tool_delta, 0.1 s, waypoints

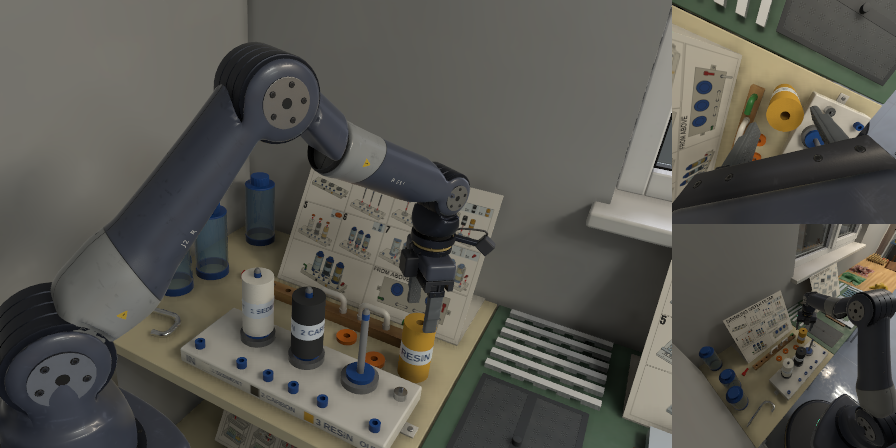R 177 551 778, 0 100 0, 18 0 -98, 74. Base. Camera 686, 3 45 89, 100 -6 0

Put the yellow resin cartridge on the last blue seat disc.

R500500515499500500500 B500501500
